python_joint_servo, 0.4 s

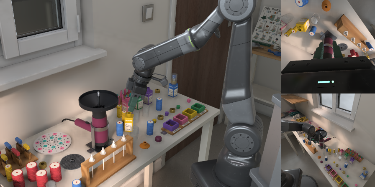R joints -53 18 103 4 42 -28, 359 313 203, 13 26 -96, -97 21 -8, 26. Torso joints 424. Base. Camera -715 583 831, 85 -24 -46, -26 -96 2
arm.servo_j([-0.931, 0.312, 1.800, 0.076, 0.738, -0.485])
arm.gripper.move(0.026)
torso.move(0.424)
base.move(0.000, 0.000, 0.000)

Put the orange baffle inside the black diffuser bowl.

arm.servo_j([-0.882, 0.462, 1.857, 0.074, 0.696, -0.804])
